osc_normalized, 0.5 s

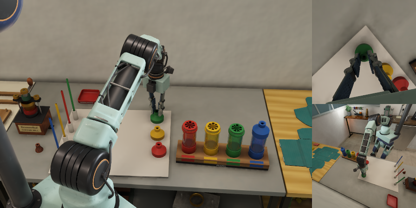R 607 275 64, 0 0 -100, 18 -98 0, 22. Base. Camera -258 -501 1058, 57 52 -64, 65 -76 -3

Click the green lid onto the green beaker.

[0.015, -0.216, 0.427, -0.001, -0.006, -0.046, 0.81, 0.000, 0.000, 0.000]
